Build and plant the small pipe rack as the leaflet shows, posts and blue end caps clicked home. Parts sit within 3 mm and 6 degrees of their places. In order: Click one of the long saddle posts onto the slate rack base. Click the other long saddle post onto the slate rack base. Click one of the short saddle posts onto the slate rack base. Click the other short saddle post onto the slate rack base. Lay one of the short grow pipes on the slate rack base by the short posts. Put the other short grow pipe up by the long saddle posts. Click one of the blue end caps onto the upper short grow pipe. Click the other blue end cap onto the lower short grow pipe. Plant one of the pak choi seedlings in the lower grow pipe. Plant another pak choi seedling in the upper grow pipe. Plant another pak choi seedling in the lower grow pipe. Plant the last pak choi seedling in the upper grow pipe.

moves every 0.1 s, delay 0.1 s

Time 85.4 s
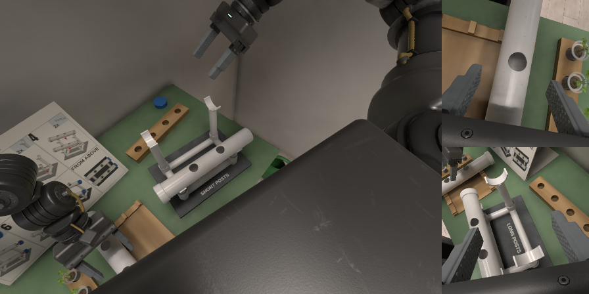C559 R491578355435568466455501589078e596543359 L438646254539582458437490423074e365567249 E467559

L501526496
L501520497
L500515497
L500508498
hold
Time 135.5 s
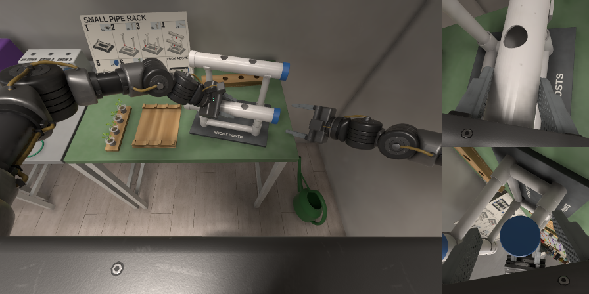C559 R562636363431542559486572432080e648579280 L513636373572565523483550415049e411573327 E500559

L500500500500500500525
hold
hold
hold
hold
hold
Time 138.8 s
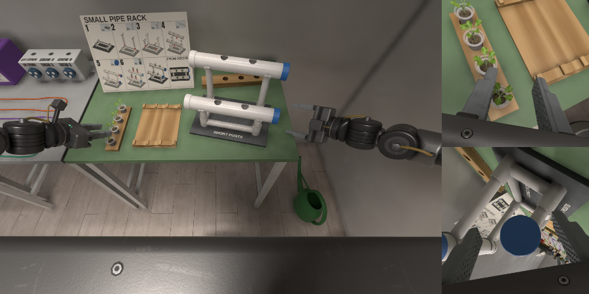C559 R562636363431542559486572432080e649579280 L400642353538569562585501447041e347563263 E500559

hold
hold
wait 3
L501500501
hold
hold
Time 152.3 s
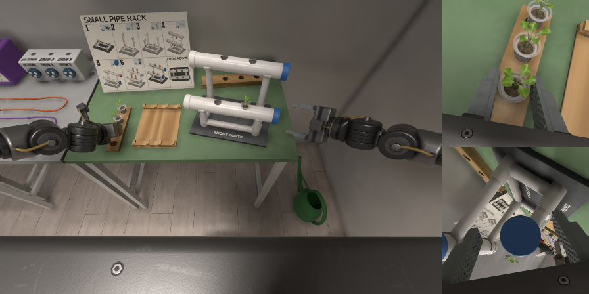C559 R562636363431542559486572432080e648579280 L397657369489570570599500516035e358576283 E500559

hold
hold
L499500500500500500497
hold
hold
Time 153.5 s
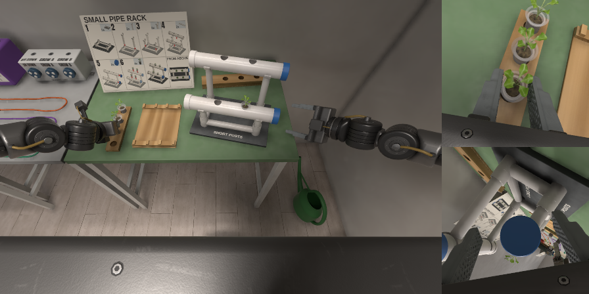C559 R562636363431542559486572432080e648579280 L397653368489570570599500516028e358575282 E500559

L518466505500506501508
L527469507500508501500
L535471509500510500508
L539472509500511500500
L542473510500513500500e512488522
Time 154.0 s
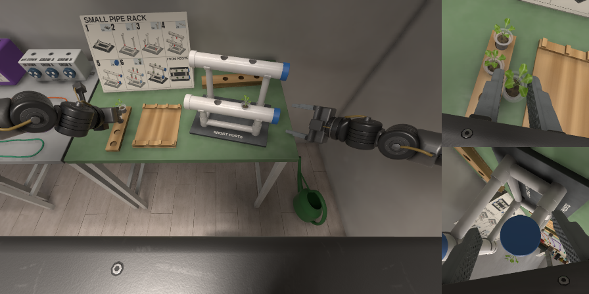C559 R562636363431542559486572432080e648579280 L407637371496570571600500506027e358569286 E500559

L544473510500513500500
L546474511500514500500
L548474511500515500500
L549475511500515500500
L551474511500515500500
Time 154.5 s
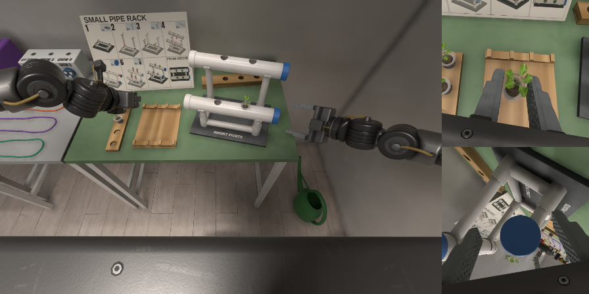C559 R562636363431542559486572432080e648579280 L430624376512570570598500482026e365564298 E500559

L552475511500516500500
L554474512500517500500e526485527
L556474512500517500500
L557474512500517500500
L557475511500517499500
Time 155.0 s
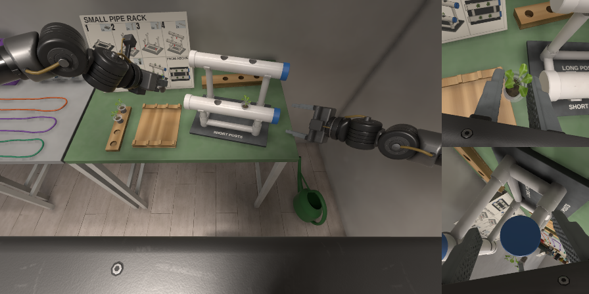C559 R562636363431542559486572432080e648579280 L456611383531570564590501456026e378557311 E500559

L556476511500517499500
L556476511501518500500
L556476512501518500500
L555478511501517500500
L555479511500516500500
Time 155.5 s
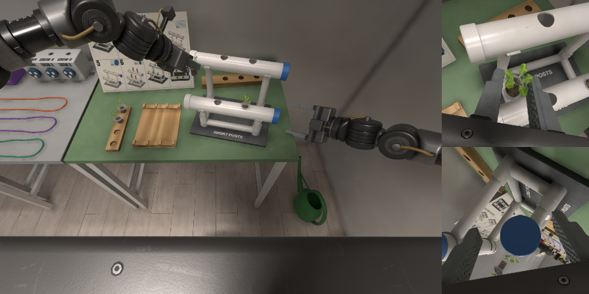C559 R562636363431542559486572432080e648579280 L484600389549570552573501431026e395552323 E500559

L553481510500516500500
L553481510500516500500
L551485510501516500500
L551487510501516499500
L548494509501515499500
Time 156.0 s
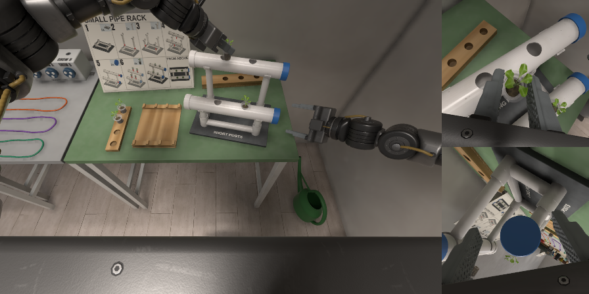C559 R562636363431542559486572432080e648579280 L511590394562570537550501414026e419545331 E500559

L545499509500514500500
L532509506500510500500
L518514504500505500500
L505512502
hold
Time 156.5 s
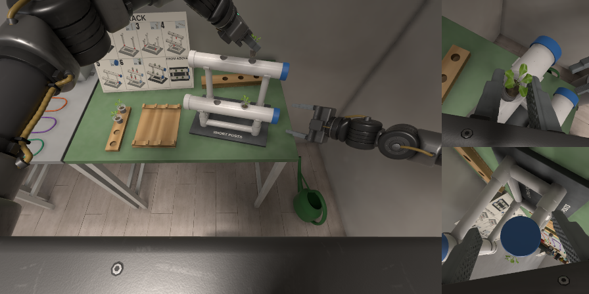C559 R562636363431542559486572432080e648579280 L529592398568570523532501405026e441543333 E500559

hold
hold
hold
L501507499501500500500
L501514499
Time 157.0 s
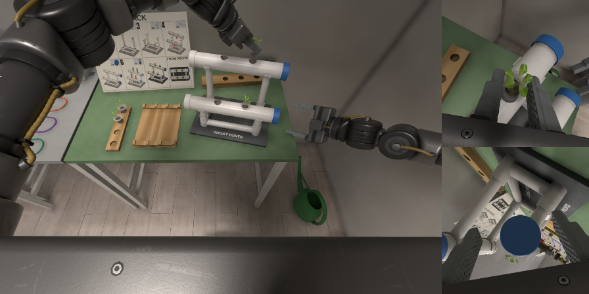C559 R562636363431542559486572432080e648579280 L529593398568570524532501405026e442544333 E500559

L500519499
L499518501
L500516501
L500512500
L500507499
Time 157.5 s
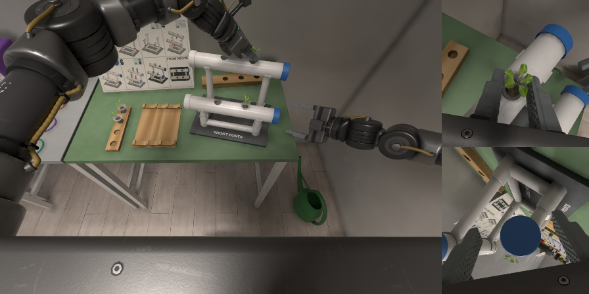C559 R562636363431542559486572432080e648579280 L530601398568569524532502405026e442549333 E500559

hold
hold
hold
hold
L500500500500500501515
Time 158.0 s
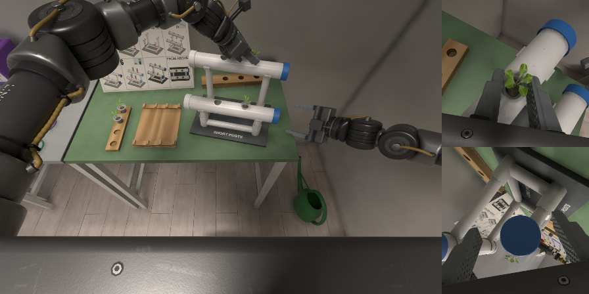C559 R562636363431542559486572432080e648579280 L530602398568569524532502405026e442550333 E500559

hold
hold
hold
hold
hold
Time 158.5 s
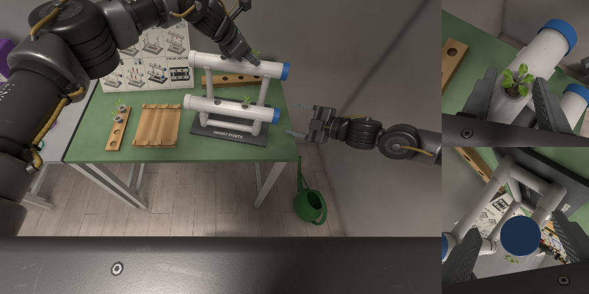C559 R562636363431542559486572432080e648579280 L530603398567570524532502405041e442550333 E500559

hold
L498489499
L496477498
L494468498
L491469497500499500500
L480480496500495500500
L467493496500489499500
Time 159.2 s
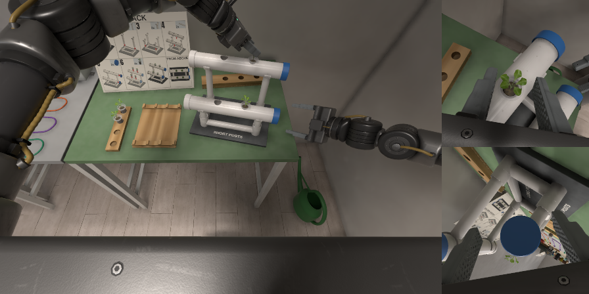C559 R562636363431542559486572432080e648579280 L528592397567570525532502405041e439543333 E500559

L452509496499484500500
L444517496499481500500
L441522495499480500500
L443525494499479500500
L443526494499479500500e452516485
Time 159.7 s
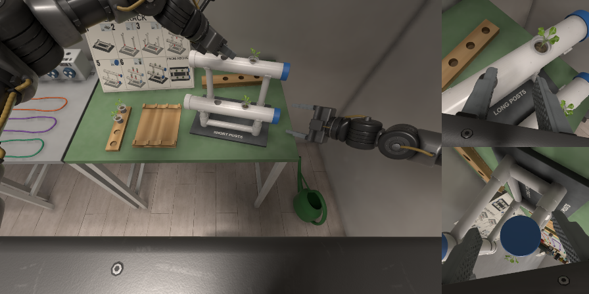C559 R562636363431542559486572432080e649579280 L505596395559570541556501417041e415549330 E500559

L442526494499479500500e455515483
L441526494499480500500e459514482
L441526494499479500500e464514482
L441526493500479500500e465514480
L442525493500479500500
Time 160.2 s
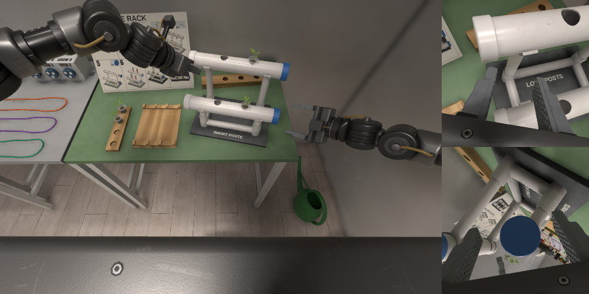C559 R562636363431542559486572432080e648579280 L476608392541570558582500443041e393556322 E500559

L441525493499479500500
L441527493499479500500
L441525493499479500500
L441526492499479501500
L440525492499479501500
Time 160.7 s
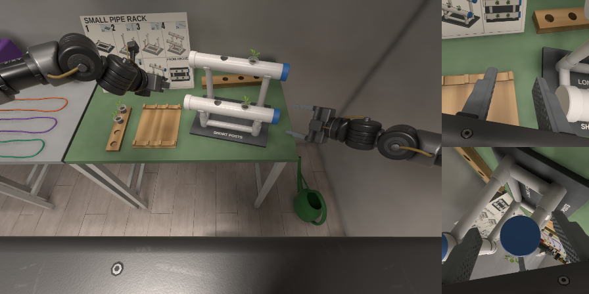C559 R562637363431542559486572432080e648579280 L447622388518571568597499475041e379564311 E500559

L441526492499479500500e481507482
L441525492499479500500
L441526491499479500500
L443524491500480500500
L445523492500481500500
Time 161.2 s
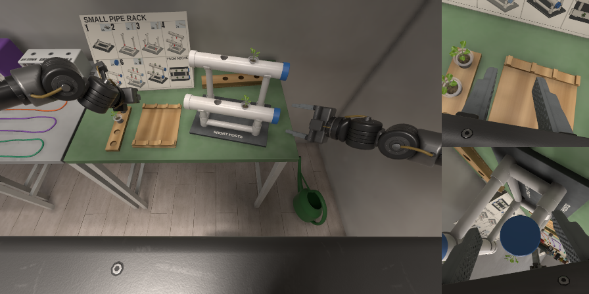C559 R562636363431542559486572432080e648579280 L417634383493572569599499511041e369567302 E500559

L456519493500485500500
L469514495499489500500
L484507497
L494502499500497501500
hold
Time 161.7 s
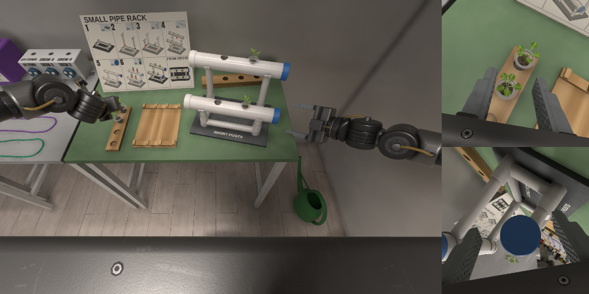C559 R562636363431542559486572432080e649579280 L398642380477572565594499534041e366571296 E500559

L501499500500500500500
hold
hold
hold
L499510500
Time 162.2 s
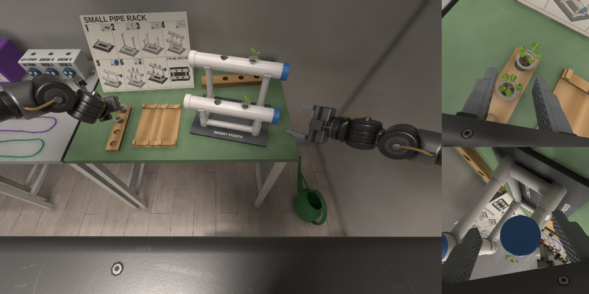C559 R562636363431542559486572432080e648579280 L398642380477572565594499535041e366571296 E500559

L499520501500500501500
L498529502
L498531504
L497526504
L499519502
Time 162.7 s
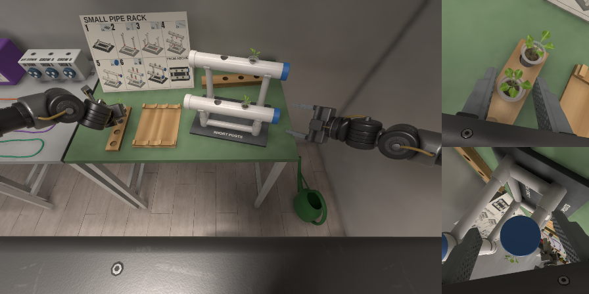C559 R562636363431542559486572432080e648579280 L397653381476572565594500535041e367575296 E500559

L499508501
hold
L500500500
L500500500500500500497e500496502
hold
